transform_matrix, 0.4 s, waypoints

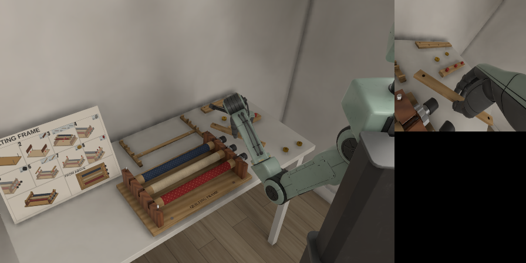R 577 274 925, 2 -1 -100, 89 -46 2, 16, tips 19 36 148, 31 71 150, 8 71 150, -13 49 70. Base. Camera -602 395 1871, 77 4 -63, 8 -100 4
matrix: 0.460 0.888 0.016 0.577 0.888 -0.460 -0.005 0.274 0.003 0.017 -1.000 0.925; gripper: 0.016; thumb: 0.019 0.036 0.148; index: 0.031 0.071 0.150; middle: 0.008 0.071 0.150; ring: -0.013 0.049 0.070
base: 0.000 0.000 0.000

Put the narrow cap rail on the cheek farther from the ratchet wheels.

matrix: 0.179 0.984 0.015 0.555 0.984 -0.179 -0.002 0.293 0.001 0.015 -1.000 0.975; gripper: 0.002; thumb: 0.022 0.061 0.140; index: 0.029 0.058 0.145; middle: 0.007 0.060 0.144; ring: -0.013 0.052 0.068
base: 0.000 0.000 0.001
